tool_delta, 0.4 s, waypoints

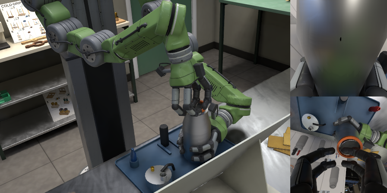R 95 455 677, 22 96 -17, 61 0 79, 14, tips 18 -15 131, 18 15 130, -18 14 130, -18 -14 130. L 70 589 683, -74 13 -66, -67 0 74, 30, tips 18 27 144, 18 -20 142, -18 -21 143, -18 22 143. Base. Camera 638, -5 50 86, 100 9 0

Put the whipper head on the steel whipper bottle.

R488500460500500500499t500500500i500500500m500500500r500501500 L500500500500500500485t500477492i500520495m500531487r500469487 B500500500
